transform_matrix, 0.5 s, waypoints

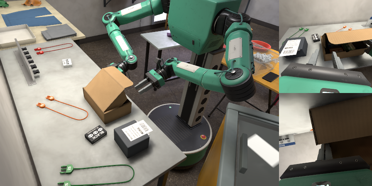R 635 -100 96, 97 4 -25, -4 100 1, 2. L 533 128 139, 89 -12 -43, -21 -96 -17, 44. Base. Camera 1004 778 744, -46 -64 -62, -83 55 5
right matrix: -0.246 -0.036 0.969 0.635 0.002 0.999 0.038 -0.100 -0.969 0.011 -0.246 0.096; gripper: 0.002
left matrix: 0.394 -0.210 0.895 0.533 -0.246 -0.962 -0.117 0.128 0.886 -0.174 -0.431 0.139; gripper: 0.044
base: 0.000 0.000 0.000

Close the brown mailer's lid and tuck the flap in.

right matrix: -0.268 -0.038 0.963 0.635 0.002 0.999 0.040 -0.101 -0.963 0.013 -0.268 0.092; gripper: 0.000
left matrix: 0.448 -0.483 0.752 0.534 -0.529 -0.821 -0.212 0.108 0.720 -0.303 -0.624 0.176; gripper: 0.068
